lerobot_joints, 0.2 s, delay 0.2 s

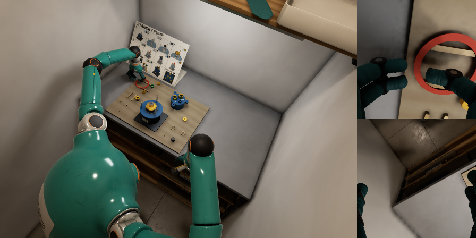R joints -6 140 76 104 -39 104 154, 325 -180 358, 0 0 -100, 0 100 0, 126, tips 0 -75 146, 12 74 147, -12 74 147. L joints 89 99 -85 64 -68 75 -71, 457 647 32, 1 -1 -100, 59 -81 1, 20, tips 0 19 129, 12 -18 131, -12 -18 130. Torso joints 401. Base. Camera 72 -377 1145, 36 45 -82, 87 -49 11
{"right_j1.pos": -5.6, "right_j2.pos": 140.2, "right_j3.pos": 76.4, "right_j4.pos": 104.2, "right_j5.pos": -38.8, "right_j6.pos": 103.6, "right_j7.pos": 154.0, "right_grip.pos": 100, "right_thumb_x.pos": 0.0, "right_thumb_y.pos": -74.9, "right_thumb_z.pos": 145.6, "right_index_x.pos": 11.5, "right_index_y.pos": 73.6, "right_index_z.pos": 146.7, "right_middle_x.pos": -11.5, "right_middle_y.pos": 73.6, "right_middle_z.pos": 146.7, "left_j1.pos": 88.7, "left_j2.pos": 99.1, "left_j3.pos": -85.1, "left_j4.pos": 63.9, "left_j5.pos": -67.9, "left_j6.pos": 74.8, "left_j7.pos": -70.7, "left_grip.pos": 16, "left_thumb_x.pos": 0.0, "left_thumb_y.pos": 19.4, "left_thumb_z.pos": 129.2, "left_index_x.pos": 11.5, "left_index_y.pos": -18.4, "left_index_z.pos": 130.8, "left_middle_x.pos": -11.5, "left_middle_y.pos": -17.9, "left_middle_z.pos": 130.2, "t1.pos": 401.2, "forward.pos": 0.0, "left.pos": 0.0, "turn_left.pos": 0.0}

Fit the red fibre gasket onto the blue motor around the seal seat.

{"right_j1.pos": -5.5, "right_j2.pos": 140.2, "right_j3.pos": 76.4, "right_j4.pos": 104.2, "right_j5.pos": -38.8, "right_j6.pos": 103.7, "right_j7.pos": 154.1, "right_grip.pos": 100, "right_thumb_x.pos": 0.0, "right_thumb_y.pos": -74.9, "right_thumb_z.pos": 145.6, "right_index_x.pos": 11.5, "right_index_y.pos": 73.6, "right_index_z.pos": 146.8, "right_middle_x.pos": -11.5, "right_middle_y.pos": 73.6, "right_middle_z.pos": 146.8, "left_j1.pos": 86.9, "left_j2.pos": 98.3, "left_j3.pos": -85.4, "left_j4.pos": 63.7, "left_j5.pos": -67.2, "left_j6.pos": 72.7, "left_j7.pos": -70.9, "left_grip.pos": 17, "left_thumb_x.pos": 0.0, "left_thumb_y.pos": 19.8, "left_thumb_z.pos": 129.1, "left_index_x.pos": 11.5, "left_index_y.pos": -17.9, "left_index_z.pos": 130.1, "left_middle_x.pos": -11.5, "left_middle_y.pos": -17.6, "left_middle_z.pos": 130.1, "t1.pos": 401.2, "forward.pos": -0.1, "left.pos": 0.0, "turn_left.pos": 0.0}
